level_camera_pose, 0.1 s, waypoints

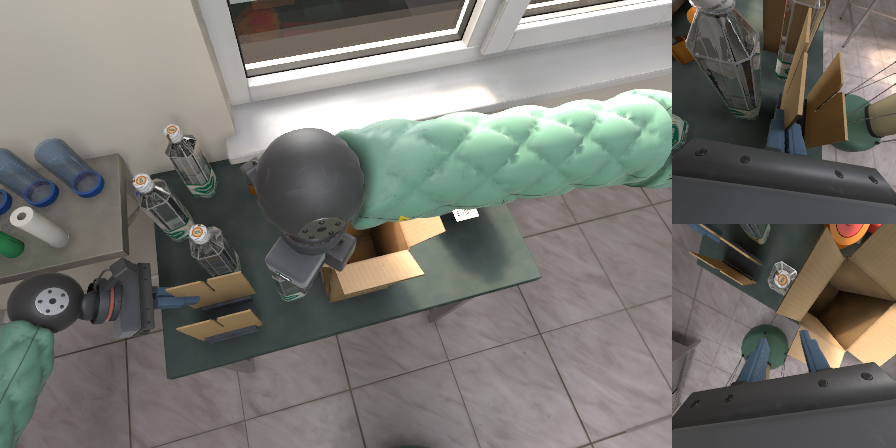R -14 476 154, 0 100 0, 50 0 86, 44. L -243 685 155, 73 65 20, 26 0 -97, 2. Base. Camera 805, 3 91 40, 100 -3 0
R496619288500600500550500586044 L439671289573565520526500403002 B500500500

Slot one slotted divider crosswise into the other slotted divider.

R497619288 L439664289567572520524504403000
